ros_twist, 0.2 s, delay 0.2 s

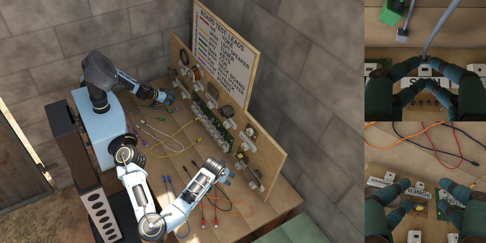R 418 -359 198, 41 24 -88, -50 86 0, 40, tips 18 -28 131, 19 28 131, -19 28 131, -19 -28 131. L 506 290 72, 83 0 -56, 0 100 0, 10, tips 18 13 130, 19 -14 131, -19 -5 129, -19 5 130. Base. Camera -48 -882 1318, 31 59 -75, 88 -47 0

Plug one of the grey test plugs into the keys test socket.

right_twist: {linear: {x: 0.000, y: 0.000, z: 0.000}, angular: {x: 0.00, y: 0.00, z: 0.00}}
right_gripper: {position: 0.040}
right_thumb: {thumb_x: 0.000, thumb_y: 0.000, thumb_z: 0.000}
right_index: {index_x: 0.000, index_y: 0.000, index_z: 0.000}
right_middle: {middle_x: 0.000, middle_y: 0.000, middle_z: 0.000}
right_ring: {ring_x: 0.000, ring_y: 0.000, ring_z: 0.000}
left_twist: {linear: {x: 0.000, y: -0.003, z: -0.002}, angular: {x: 0.00, y: 0.00, z: 0.00}}
left_gripper: {position: 0.000}
left_thumb: {thumb_x: 0.000, thumb_y: 0.012, thumb_z: 0.007}
left_index: {index_x: 0.000, index_y: -0.020, index_z: 0.015}
left_middle: {middle_x: 0.000, middle_y: -0.015, middle_z: 0.015}
left_ring: {ring_x: 0.000, ring_y: 0.016, ring_z: 0.015}
cmd_vel: {linear: {x: 0.000, y: 0.000}, angular: {z: 0.00}}
